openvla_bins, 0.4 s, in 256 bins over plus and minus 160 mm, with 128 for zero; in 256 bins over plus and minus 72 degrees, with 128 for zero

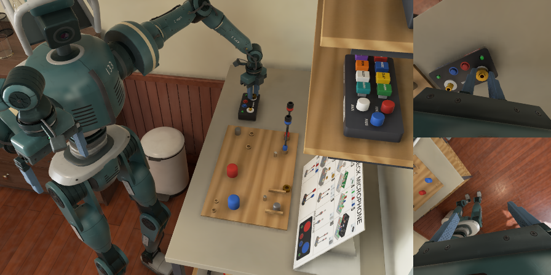R -304 64 850, 6 72 69, -59 58 -55, 110. L 201 -186 1760, 6 71 70, 76 -49 43, 26. Base. Camera 1152, -6 -72 -69

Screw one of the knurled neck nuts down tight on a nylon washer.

128 128 128 128 128 128 255 128 128 128 131 166 165 31 128 128 128
